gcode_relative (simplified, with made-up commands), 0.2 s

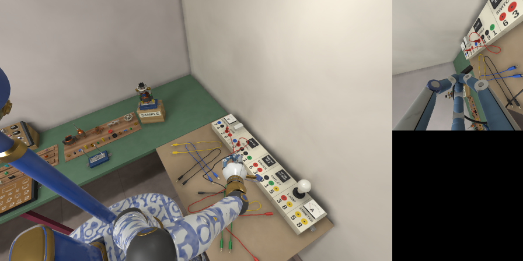R 526 55 314, 51 76 -39, -67 6 -74, 0, tips 0 -4 148, 6 5 149, -6 7 148. Base. Camera 233 -305 1052, 24 60 -76, 88 -47 -10

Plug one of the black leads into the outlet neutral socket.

G91 G1 X23.8 Y-13.9 Z-21.9 A-3.6 B9.1 C-6.1 S0.7
